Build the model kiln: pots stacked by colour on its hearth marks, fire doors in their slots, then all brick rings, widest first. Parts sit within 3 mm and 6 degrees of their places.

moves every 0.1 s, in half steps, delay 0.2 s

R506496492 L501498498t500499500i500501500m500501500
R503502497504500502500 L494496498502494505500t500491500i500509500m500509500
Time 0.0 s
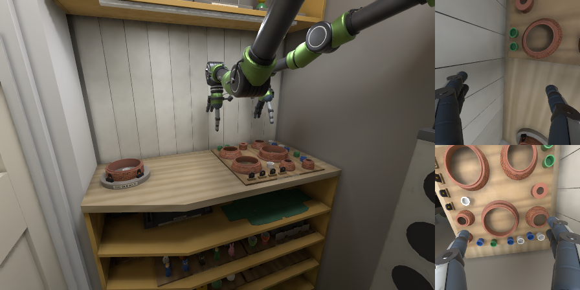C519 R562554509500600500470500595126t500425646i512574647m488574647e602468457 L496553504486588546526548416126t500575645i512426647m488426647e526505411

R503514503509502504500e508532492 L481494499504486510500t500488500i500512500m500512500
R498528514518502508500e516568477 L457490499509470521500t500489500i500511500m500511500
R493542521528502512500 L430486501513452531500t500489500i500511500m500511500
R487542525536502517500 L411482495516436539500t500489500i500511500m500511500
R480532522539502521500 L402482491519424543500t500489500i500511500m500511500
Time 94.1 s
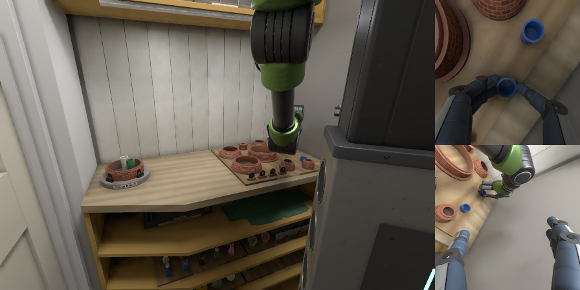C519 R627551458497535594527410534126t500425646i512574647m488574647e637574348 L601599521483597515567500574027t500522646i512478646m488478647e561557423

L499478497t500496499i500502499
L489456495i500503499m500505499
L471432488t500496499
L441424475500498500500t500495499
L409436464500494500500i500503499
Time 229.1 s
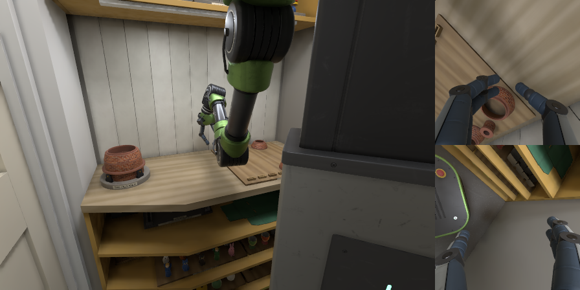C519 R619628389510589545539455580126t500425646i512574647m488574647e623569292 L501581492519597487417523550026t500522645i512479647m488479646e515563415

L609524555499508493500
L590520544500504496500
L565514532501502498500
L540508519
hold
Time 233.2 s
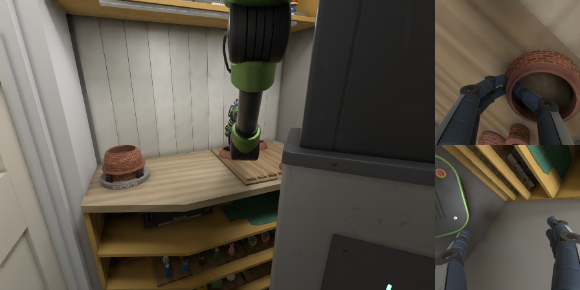C519 R619628389510589545539455580126t500425646i512574647m488574647e623569292 L529598502523596484421528555006t500513646i512491647m488490647e524561418

L498496499t500474485i500519490m500518490
L495482502t500475486m500519491
L488466503502500501500i500518491m500519491
L476446494513498499500
L460432481524494499500
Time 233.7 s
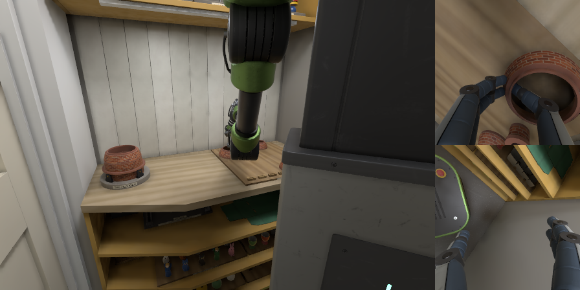C519 R619628389510589545539455580126t500425646i512574647m488574647e623569292 L528595503523596485421527555002t500510645i512491646m488490646e524561419

L431432462529490499500
L406440450523488501500
L390450441514488502500
L384456440506490500500
L382460440500492500500
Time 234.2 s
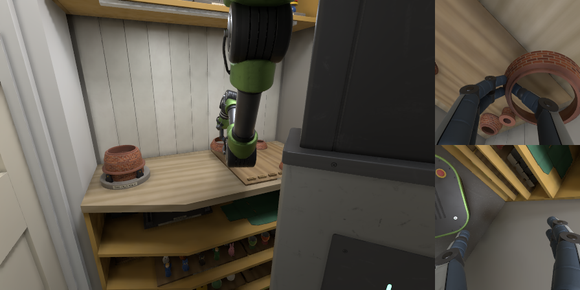C519 R619628389510589545539455580126t500425646i512574647m488574647e623569292 L513583496524597502418519553002t500510645i512491646m488490646e519566409

L381460441497492501500
L382460440497494503500
L382460440497494503500
L382460440500494506500
L382460440501494507500
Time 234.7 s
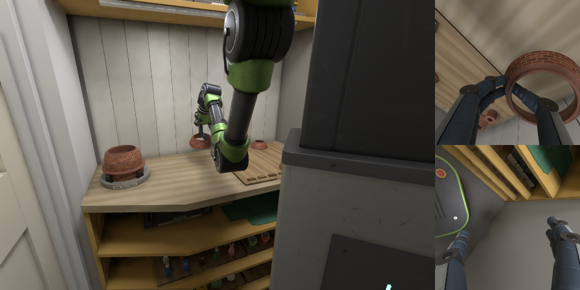C519 R619628389510589545539455580126t500425646i512574647m488574647e623569292 L487575484523597502415519548002t500510645i512491646m488490646e510567406

L382460440503496508500
L382460440502496510500
L382460440502496510500
L384460440500496511500
L384460440
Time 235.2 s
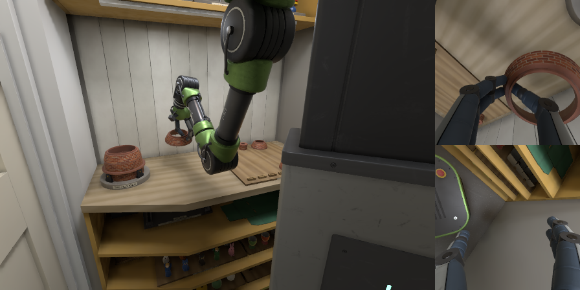C519 R619628389510589545539455580126t500425646i512574647m488574647e623569292 L461567471518598505412514545002t500510645i512491646m488490646e500566404

L382458440495498507500
L382458440494498504500
L382460440490496502500
L382464440491492501500
L384470440490490498500
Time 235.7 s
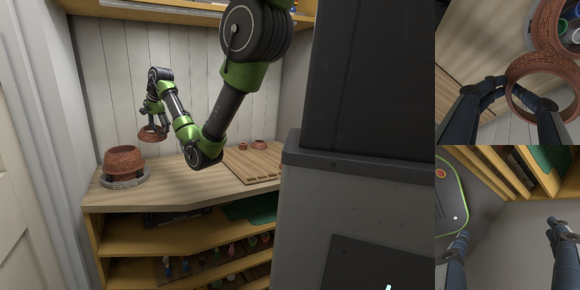C519 R619628389510589545539455580126t500425646i512574647m488574647e623569292 L435559458515599501411513543002t500510645i512491646m488490646e486561405

L398492448489488491500
L418514457485488485500
L449526472485490485500
L476526485489494489500
L493516495494498493500
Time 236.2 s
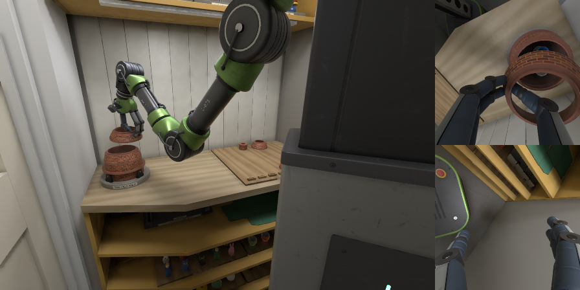C519 R619628389510589545539455580126t500425646i512574647m488574647e623569292 L414559448523597493409524534002t500510645i512491646m488490646e472553405

hold
hold
hold
L501498498501500503500
hold
hold
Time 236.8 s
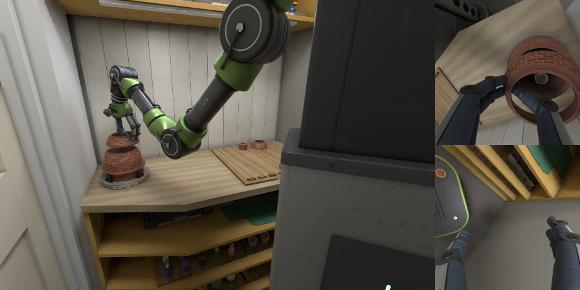C519 R619628389510589545539455580126t500425646i512574647m488574647e623569292 L413561448527596490410528532002t500510645i512492646m488490646e471552405

hold
hold
hold
L498504488500500500500
L497514481498500499500
L496520479499500497500
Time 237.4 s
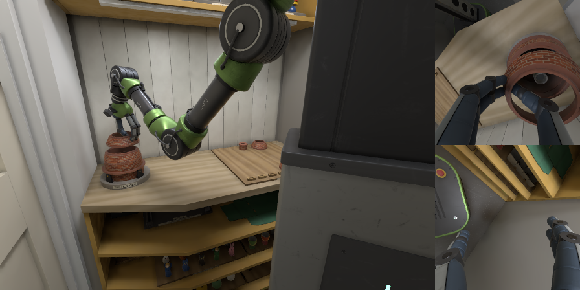C519 R619628389510589545539455580126t500425646i512574647m488574647e623569292 L413562448526596491410528532002t500510645i512492646m488490646e471553405

L497522481
L498520488
L500518494
L502514496
L501510498
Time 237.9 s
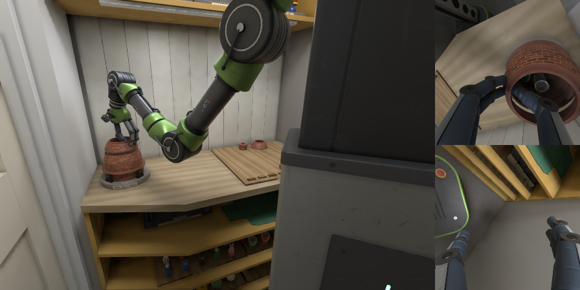C519 R619628389510589545539455580126t500425646i512574647m488574647e623569292 L412567445527596490410529532002t500510645i512492646m488490646e472554403

L501506498
hold
hold
Lt500476487m500520490
hold
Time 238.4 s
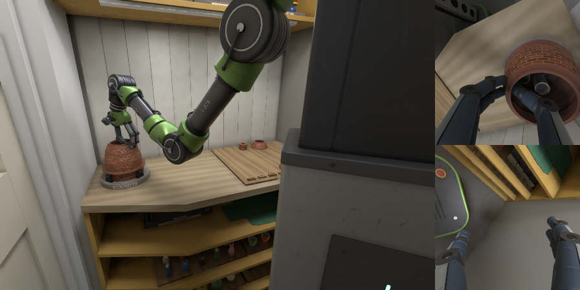C519 R619628389510589545539455580126t500425646i512574647m488574647e623569292 L412569445527596490410529532002t500510645i512492646m488490646e473555402

hold
hold
hold
L503496497
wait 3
L501498498500500500500t500482491i500514494m500515493
Lt500494497i500505498m500505498
Lt500501500i500499500m500499500
Lt500502500i500498500m500498500
Lt500503500i500497500m500497500
Lt500503500i500496500m500496500
Lt500507500i500491500m500493500
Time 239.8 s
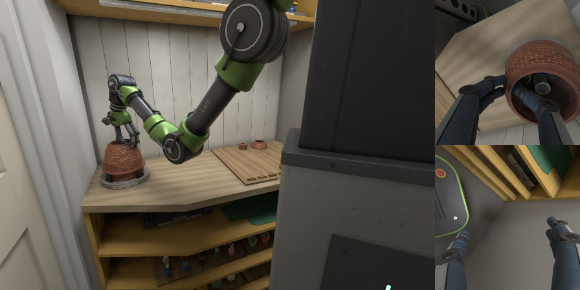C519 R619628389510589545539455580126t500425646i512574647m488574647e623569292 L412568445527596490410529532008t500514645i512489646m488488647e473555402

Li500493500
Lt500504500
hold
L501496498
L496486498
L491472501
